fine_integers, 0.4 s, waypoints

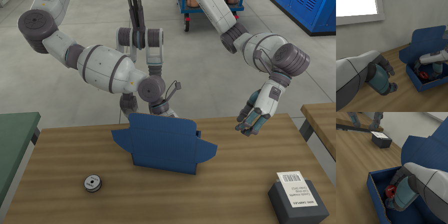R 659 286 841, -6 8 -99, 82 57 -1, 49, tips 21 23 153, 29 92 154, 5 92 154. L 632 494 964, 2 -46 -89, -99 9 -7, 27, tips 21 -34 153, 30 -82 154, 6 -82 154. Base. Camera 1181 303 1542, -71 -8 -70, -10 99 -1
65915,28568,84077,-14153,-27004,-643,4875,2148,2269,15285,2939,9156,15421,521,9212,15423,63158,49397,96411,18693,-20759,5188,2715,2102,-3428,15337,2967,-8173,15447,600,-8193,15419,0,0,0

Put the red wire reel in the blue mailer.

65825,28620,82878,-14162,-27024,-686,3815,2144,2560,15236,2942,8955,15370,524,9112,15372,63130,49362,96457,18692,-20763,5199,2707,2169,-3414,15373,2964,-8196,15452,602,-8279,15411,-6,-7,0
